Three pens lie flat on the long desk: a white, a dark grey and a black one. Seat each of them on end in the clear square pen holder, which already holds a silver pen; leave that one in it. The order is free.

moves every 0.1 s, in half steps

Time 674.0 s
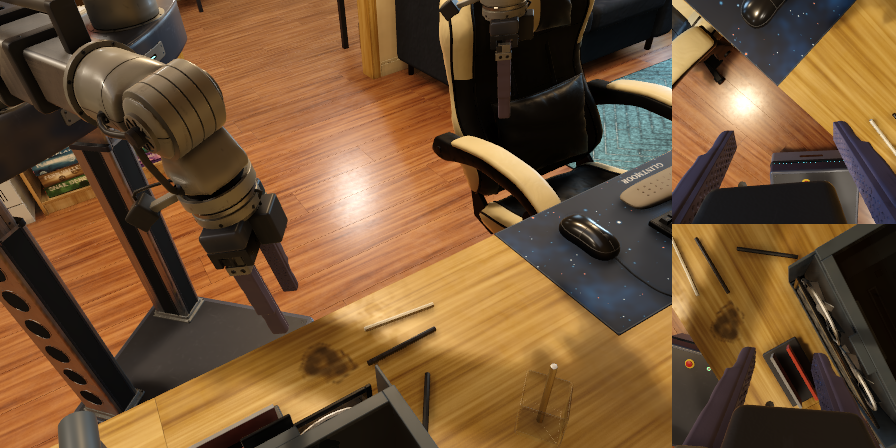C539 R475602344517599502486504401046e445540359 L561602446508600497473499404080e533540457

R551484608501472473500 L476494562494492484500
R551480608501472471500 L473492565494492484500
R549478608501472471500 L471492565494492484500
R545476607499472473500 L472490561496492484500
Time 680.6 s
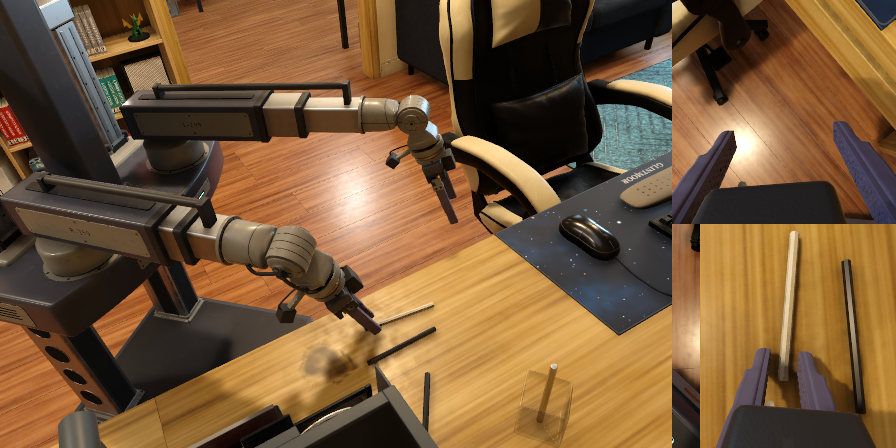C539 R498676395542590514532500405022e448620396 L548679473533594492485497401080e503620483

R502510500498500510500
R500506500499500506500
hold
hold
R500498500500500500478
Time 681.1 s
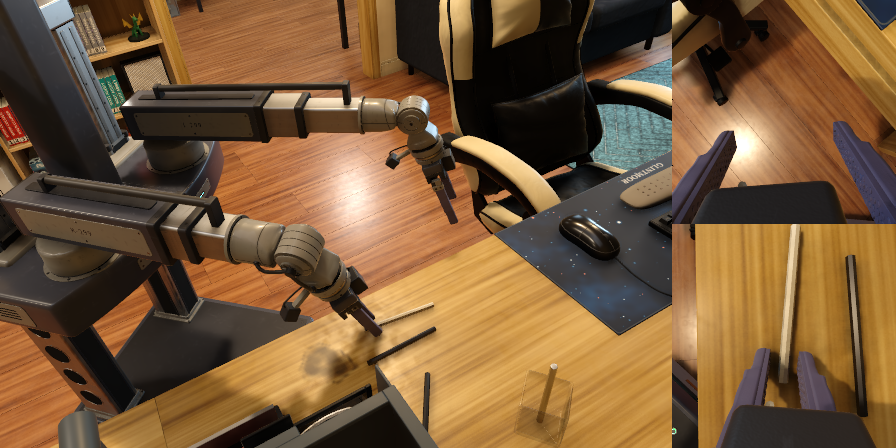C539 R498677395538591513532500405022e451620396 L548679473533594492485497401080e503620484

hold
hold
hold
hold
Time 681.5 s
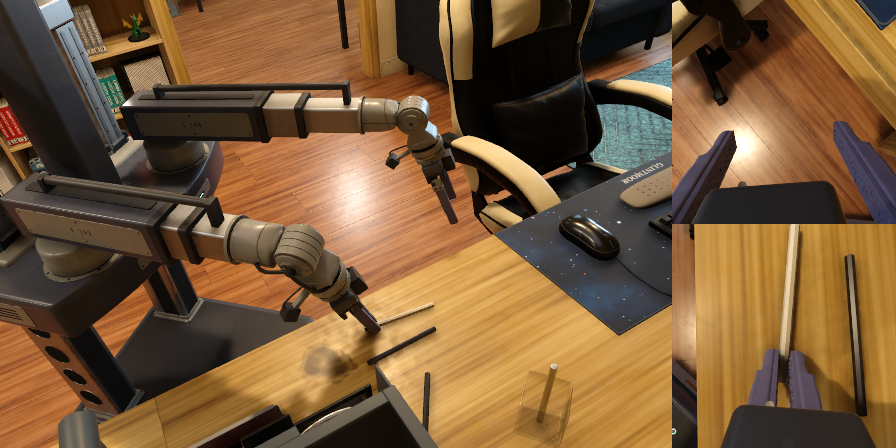C539 R498677395538591513532500405008e451620396 L548679473533594492485497401080e503620484

hold
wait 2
R498492501502500492500
R496482501504500485500
R494470499506500475500
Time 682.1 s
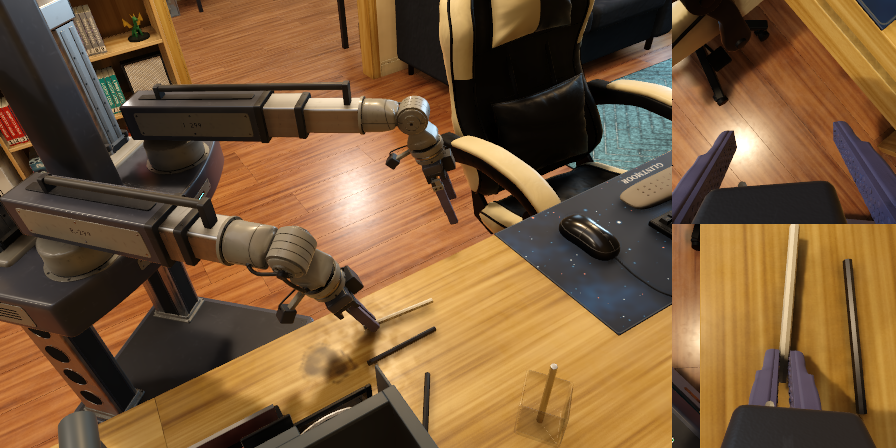C539 R498676395542589514532500405007e448620396 L548679473533594492485497401080e503620484

R495464497507500471500
R499470489494496474500
R505480481480492480500
R510490476468488488500
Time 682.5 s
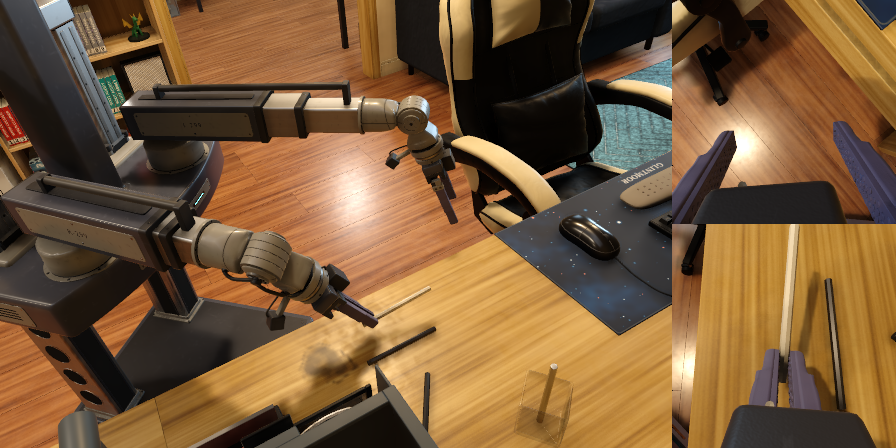C539 R497671393557581513534492406007e439620395 L548679473533594492485497401080e503620484

R515496475462488494500
R517500475459490498500
R519498474459490500500
R521494474460490502500
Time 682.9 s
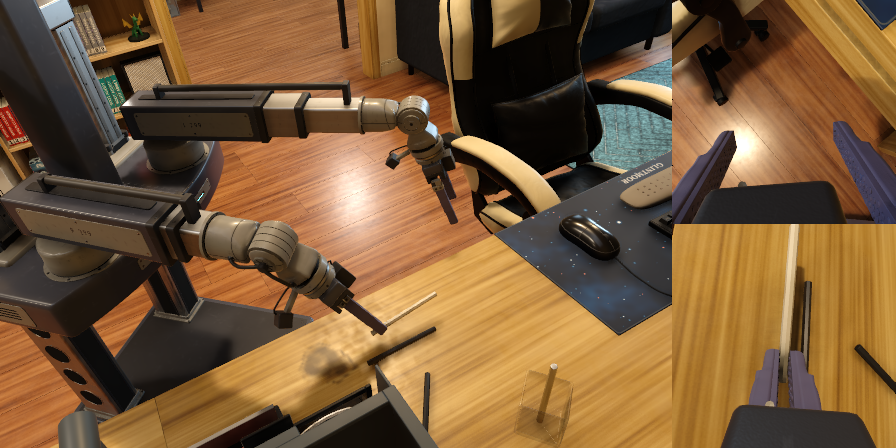C539 R501671388559581494541464417007e441620400 L548679473533594492485497401080e503620484

R525492475460490502500
R527488476460490502500
R529486474460490502500
R531482475462490505500
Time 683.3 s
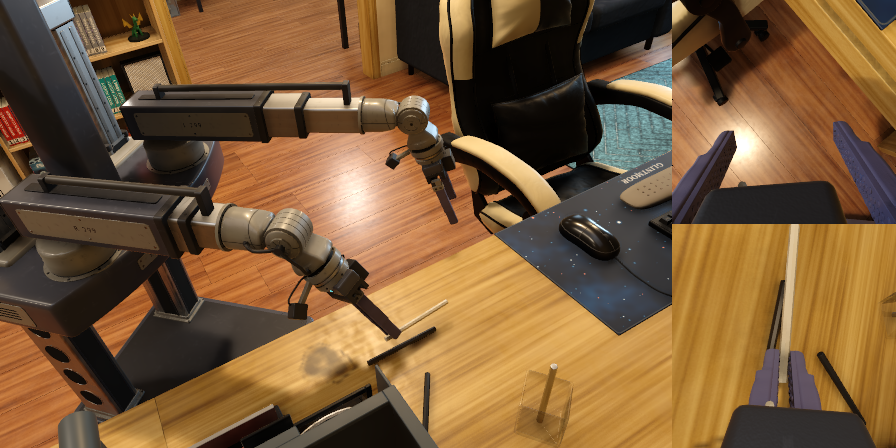C539 R507669383559578477548444432007e446620404 L548679473533594492485497401080e503620484

R531480477462490505500
R533478477462492505500
R533476477461492507500
R535474478461492508500
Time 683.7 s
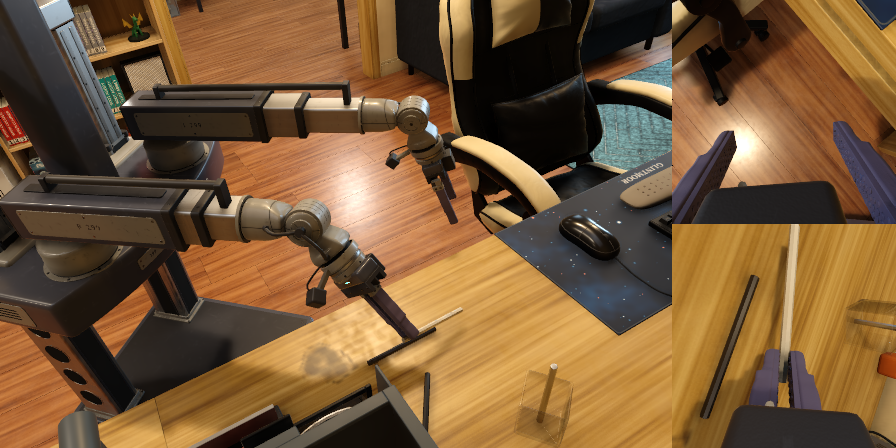C539 R514665378558571460554430453007e452620408 L548679473533594492485497401080e503620484

R535470478461490508500
R537468478461492508500
R536468480462492511500
R537468483462492513500
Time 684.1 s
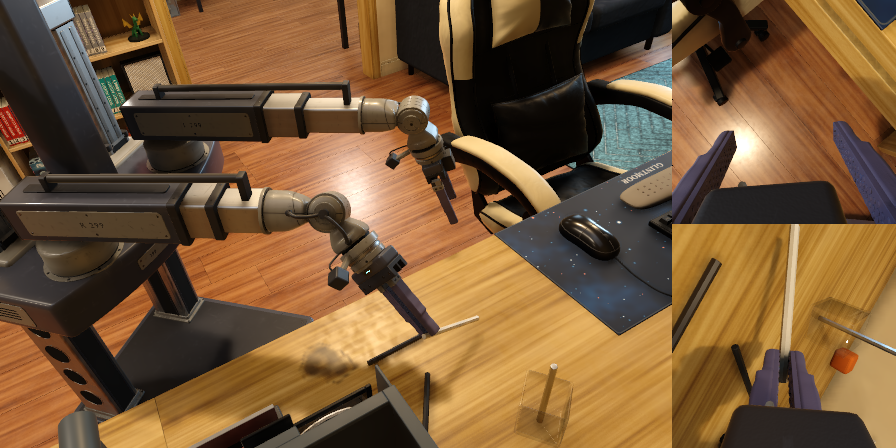C539 R521659374556562446561424476007e460620412 L548679473533594492485497401080e503620484

R535468484463492515500
R536468487463492515500
R536468489464494518500
R536468489464494520500
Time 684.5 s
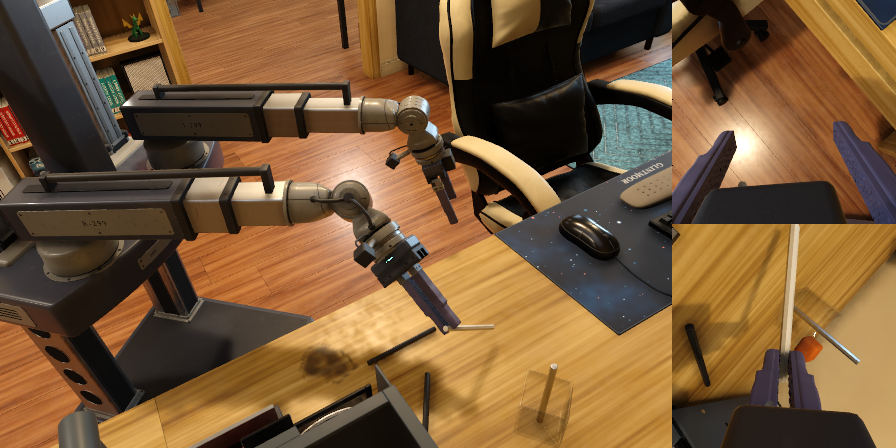C539 R528654372553553434570428498007e469620416 L548679473533594492485497401080e503620484

R535468491466494520500
R534468490466496520500
R535466492465496522500
R535466492465496524500
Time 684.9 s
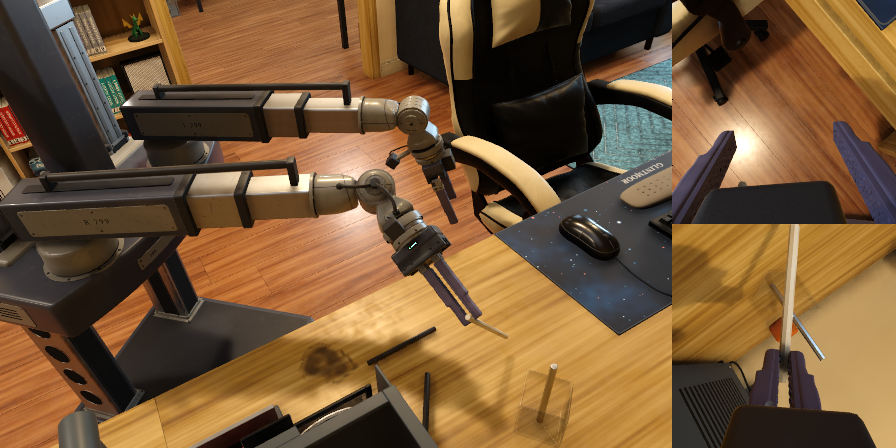C539 R536648370548544424579441516007e479620420 L548679473533594492485497401080e503620484

R534466494467496525500
R534464496467496525500
R534464496469498525500
R534462496469498525500
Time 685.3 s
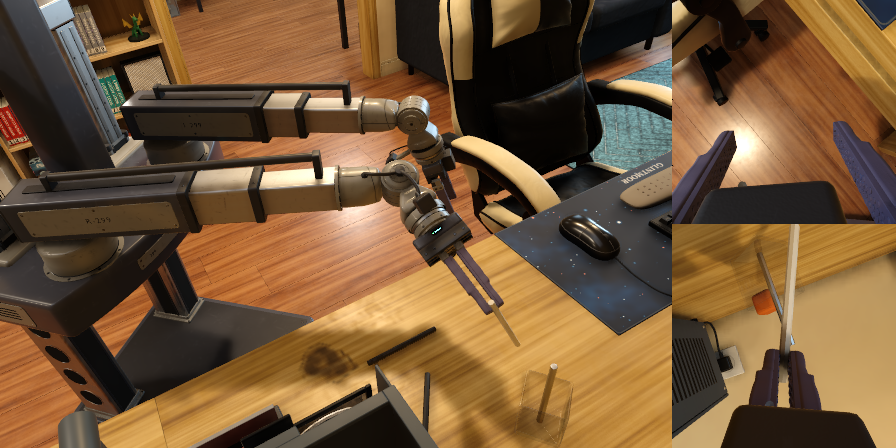C539 R543641370543533416587461529007e489620423 L548679473533594492485497401080e503620484

R534462496469498525500
R534460496469496525500
R534458494469498525500
R533458494469498525500
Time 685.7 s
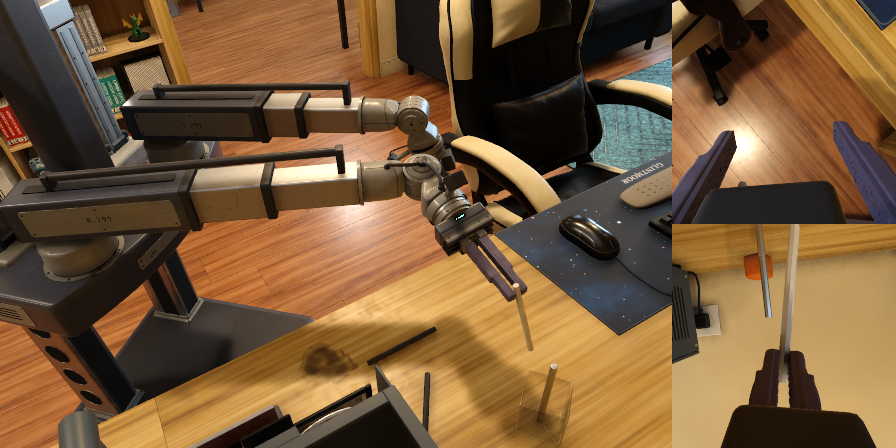C539 R550634369540521411592484537007e498620425 L548679473533594492485497401080e503620484

R533458492468500527500
R529462491471500526500
R526466488473500526500
R518472488480500520500
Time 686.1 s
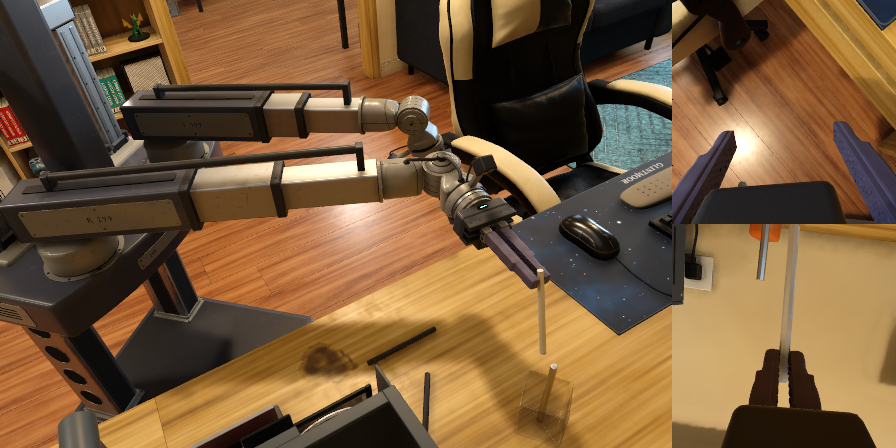C539 R555627367537511408592508538007e506620426 L548679473533594492485497401080e503620484

R511478488486502515500
R506488493492502508500
R500494498
hold
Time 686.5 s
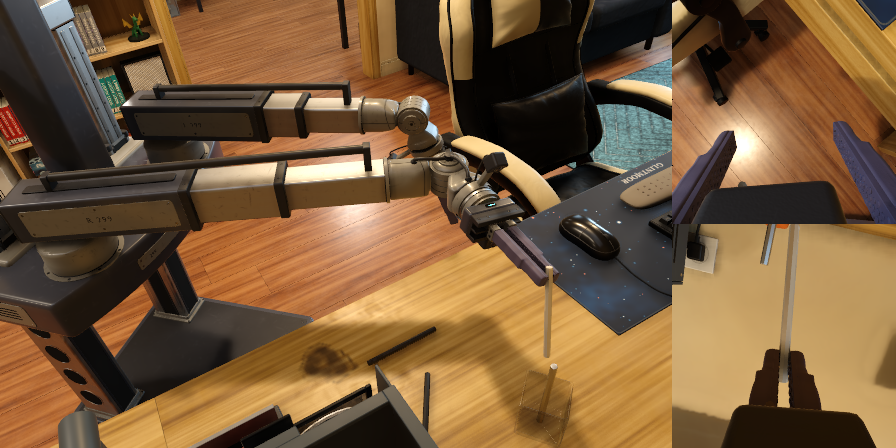C539 R557625366536508407592514536007e509620425 L548679473533594492485497401080e503620484

hold
hold
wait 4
R511500480500498500500
R522504462504498501500
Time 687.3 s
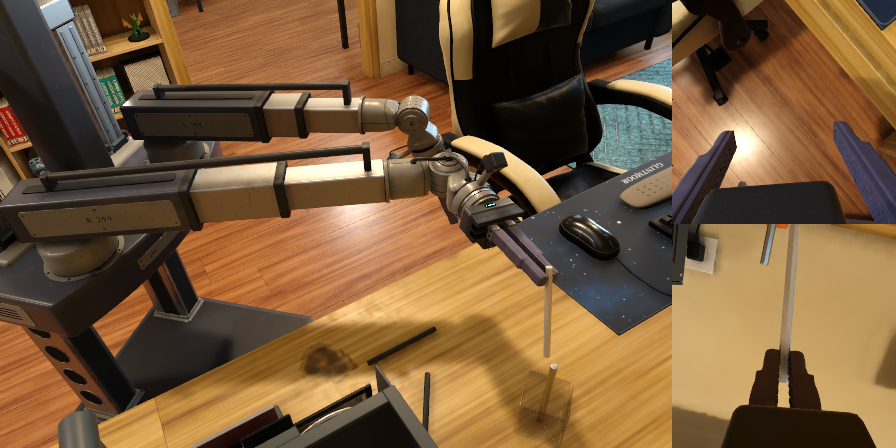C539 R557625365536508407592514537007e510620424 L548679473533594492485497401080e503620484

R522518448510498502500
R511532449515500506500
R503540457519500507500
R504546470521500507500
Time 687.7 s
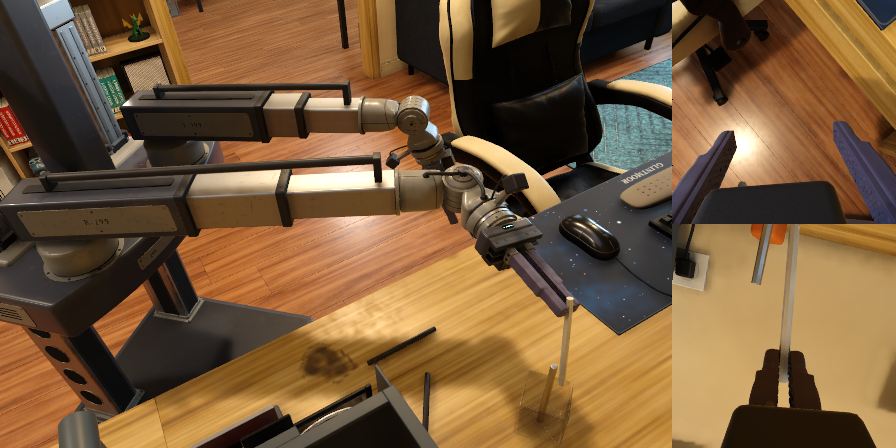C539 R561631355536517408591514538007e513620415 L548679473533594492485497401080e503620484

R504546478521500507500
R504542483521500507500
R503540482519500507500
R502536484517500506500
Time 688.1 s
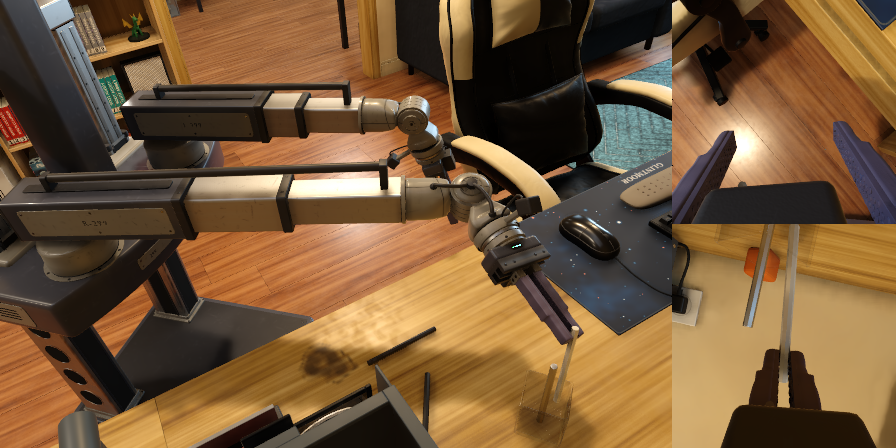C539 R562640351535531412591513540007e515620410 L548679473533594492485497401080e503620484

R502532484517500506500
R503530486515500506500
R503526486513500505500
R501522488511500505514
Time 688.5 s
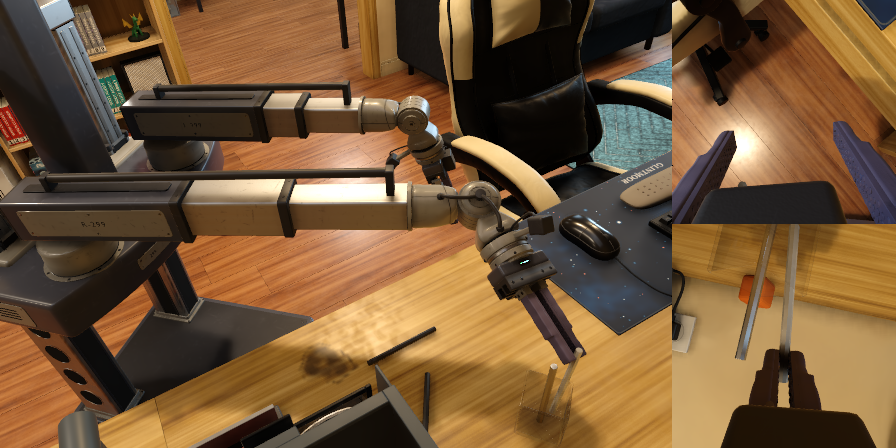C539 R563646349533541415590513542007e517620406 L548679473533594492485497401080e503620484

R500514494508500502500
hold
hold
hold
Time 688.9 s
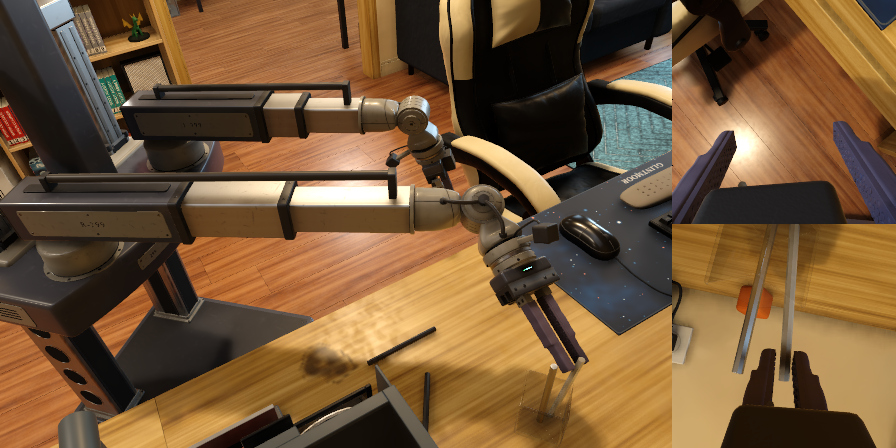C539 R563648348533545417590512542018e517620404 L548679473533594492485497401080e503620484

hold
hold
hold
R491488518496500499500
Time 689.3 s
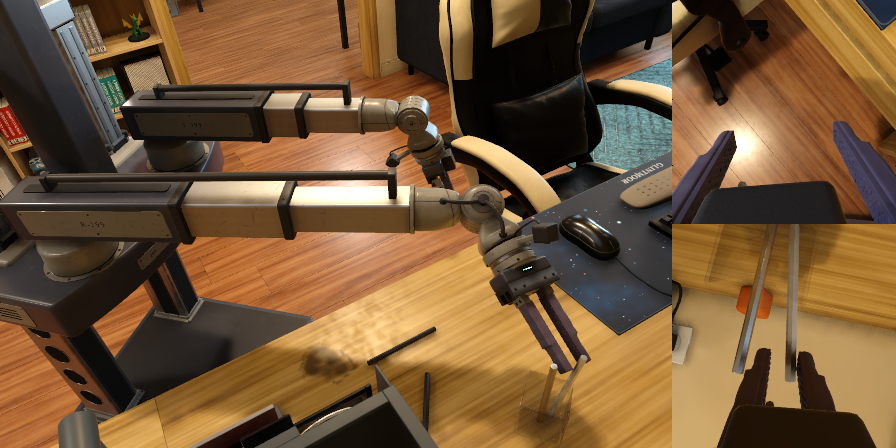C539 R563648348533544417590512542021e517620404 L548679473533594492485497401080e503620484

R484476539490502498500
R474456559482502491500
R469448562479502484500
R461472548495504480500
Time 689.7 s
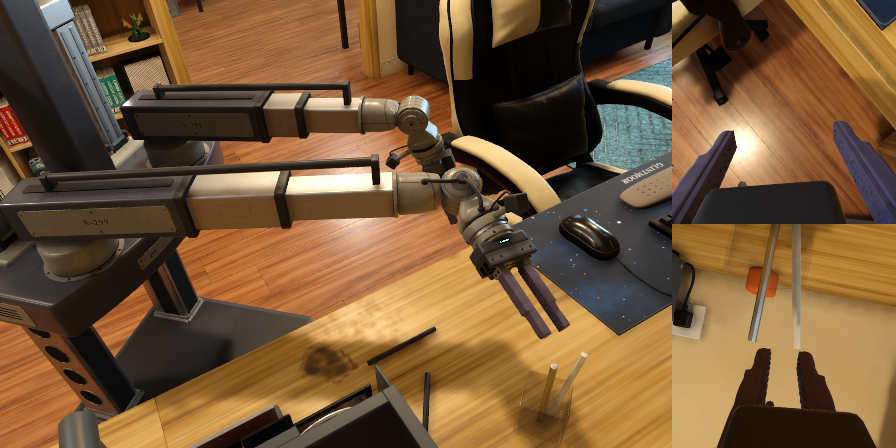C539 R557641359535533412591510540021e512620415 L548679473533594492485497401080e503620484

R456508528515508475511
R452532510529510474500
R453542506533508475500
R453544506535508478500
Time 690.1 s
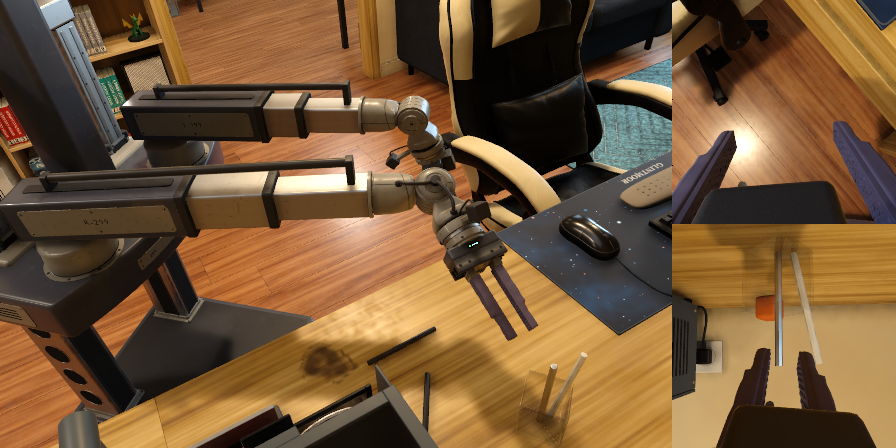C539 R548647361536543417593488534027e502620416 L548679473533594492485497401080e503620484

R453544506535508478500
R451542506535508478500
R449540505535508478500
R447538505534510480500
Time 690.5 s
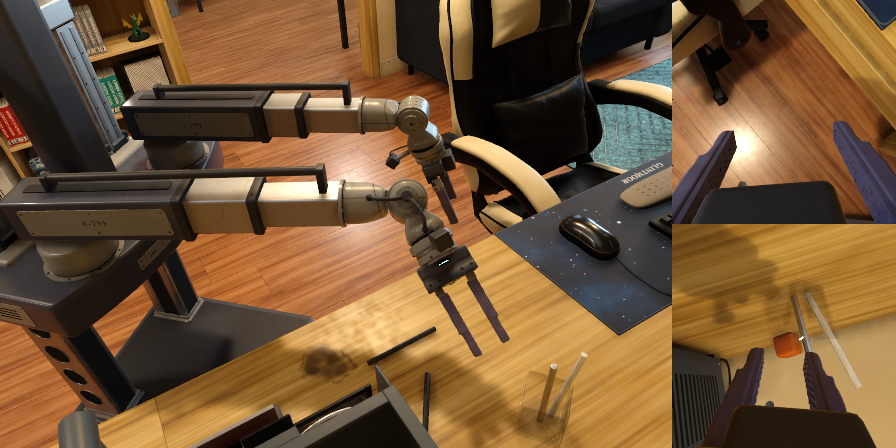C539 R538656362539556427592467523032e491620412 L548679473533594492485497401080e503620484

R449536507534510480500
R450534508536508480500
R450530508537508478500
R454526509536510480500
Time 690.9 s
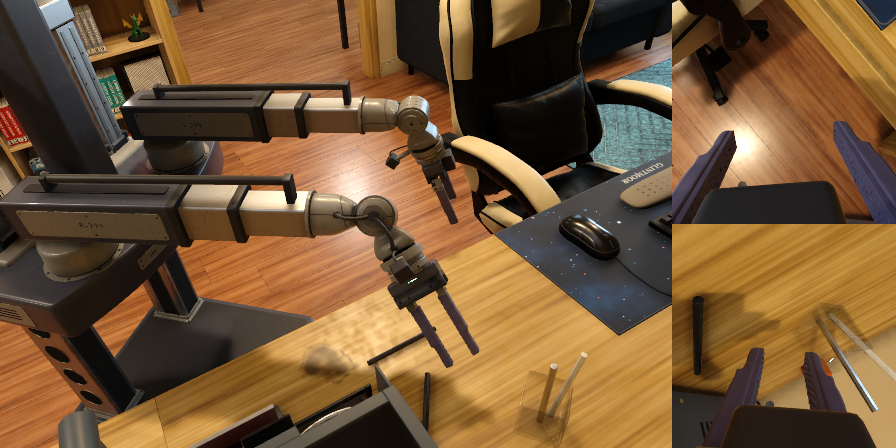C539 R529662364543567440587451507032e479620407 L548679473533594492485497401080e503620484

R456524509536510480500
R458522512536510480500
R460518512536510480500
R464516513536512482500
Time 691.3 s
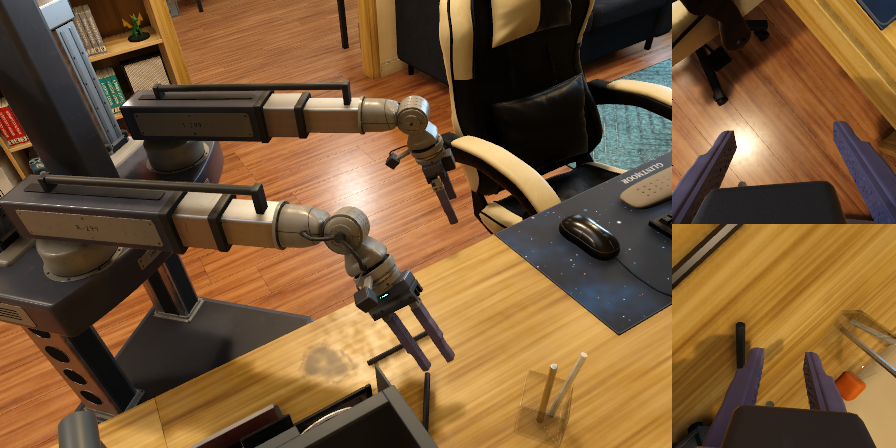C539 R521667366549574454579440488032e467620402 L548679473533594492485497401080e503620484

R468514512536512482500
R470512513536512482500
R474508514536512482500
R476506514537512485500
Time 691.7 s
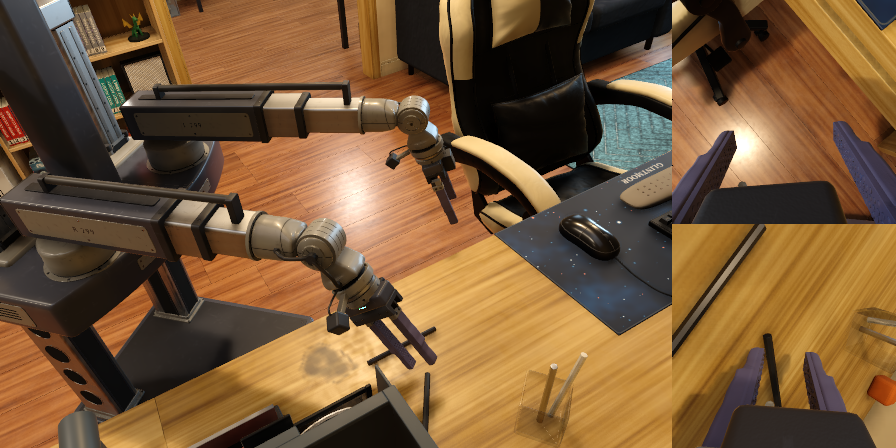C539 R515669368554578468570437466032e458620397 L548679473533594492485497401080e503620484

R478504515537512485500
R480502513538512487500
R484500514538512487500
R486498515538512487500
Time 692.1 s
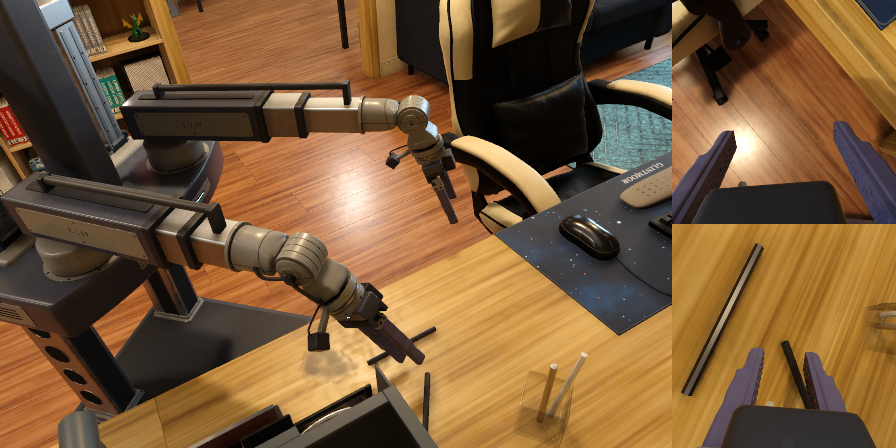C539 R512670371559579482562442447032e452620392 L548679473533594492485497401080e503620484

R486494515538512487500
R484494514538512489500
R484494514539512493500
R481496516538512495500
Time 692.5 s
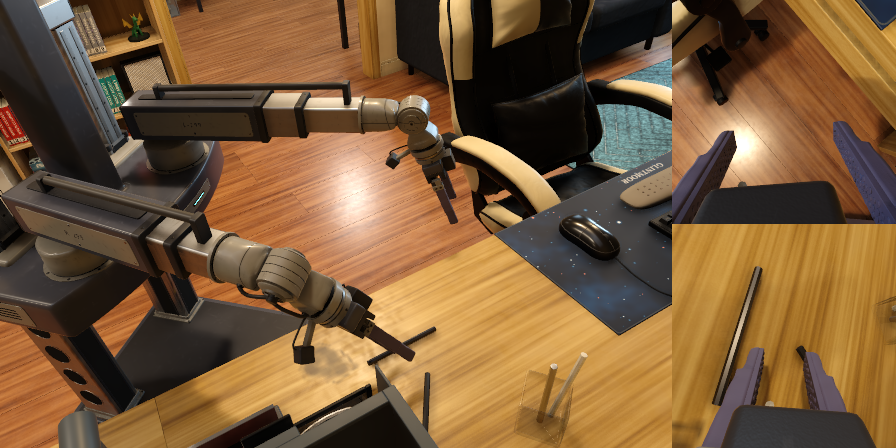C539 R509669374563578498553455428032e447620387 L548679473533594492485497401080e503620484

R478496515539512500500
R473500516540512504500
R469504515539510510500
R466508512536510513500
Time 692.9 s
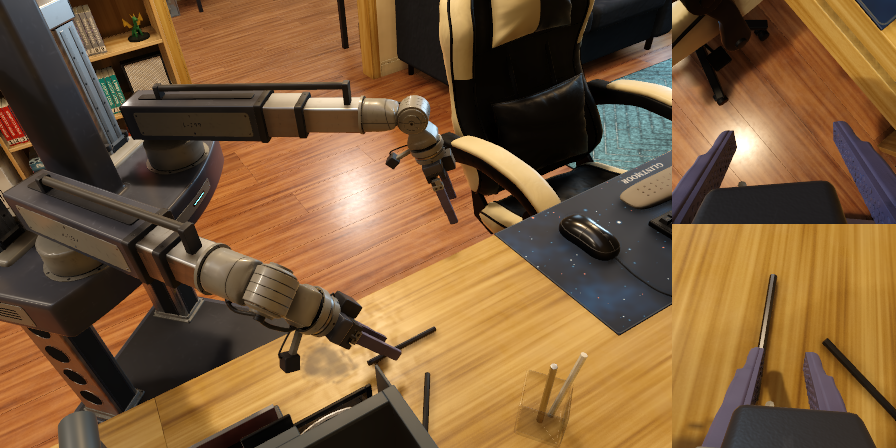C539 R503669377560578516547481414032e444620381 L548679473533594492485497401080e503620484

R465510508531508516500
R470510505525506517500
R477508502517504515500
R487504501508502508500
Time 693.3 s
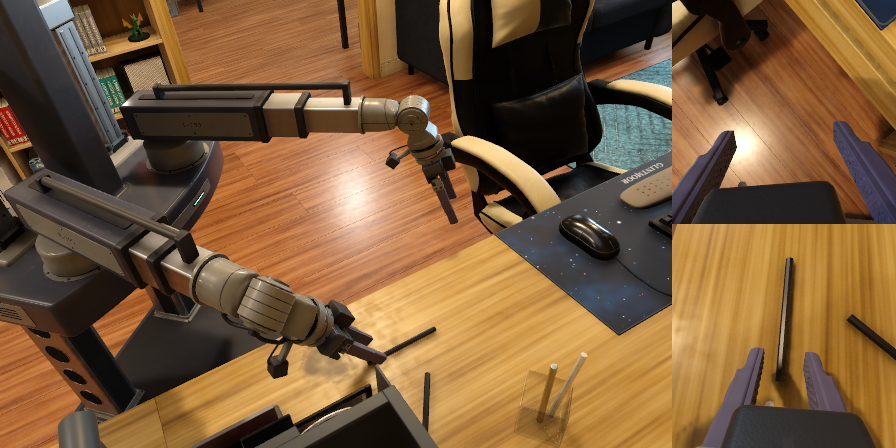C539 R497671378553581525544499410032e443620376 L548679473533594492485497401080e503620484

R494502500
R498500500
hold
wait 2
R502506500499500506500
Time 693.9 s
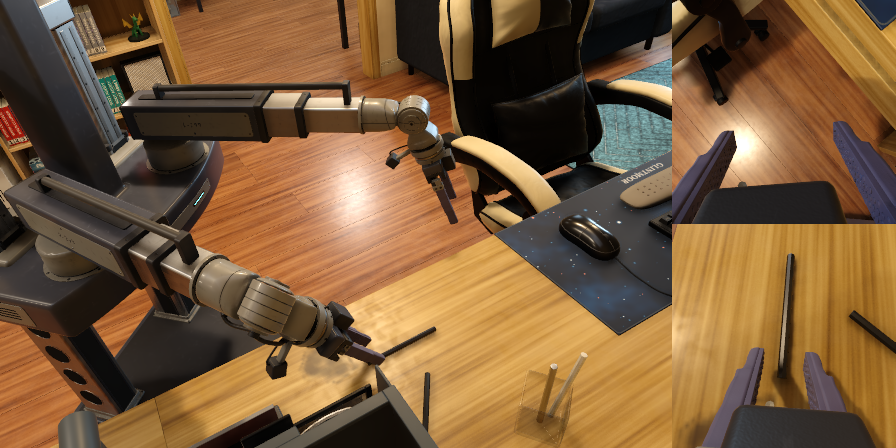C539 R497671378552581526544500410032e444620376 L548679473533594492485497401080e503620484

R501514502495500511500
R503518503494498515500
R503518503492498514490
R504516501492500514500
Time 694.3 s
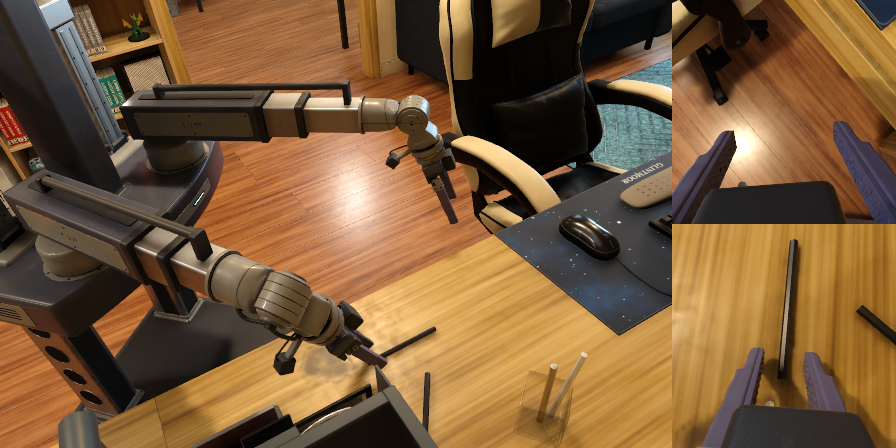C539 R498675378544587522545500411032e448620377 L548679473533594492485497401080e503620484

R501514502494500515500
R501512502495500513500
R502510500496500509500
R500504500497500505500
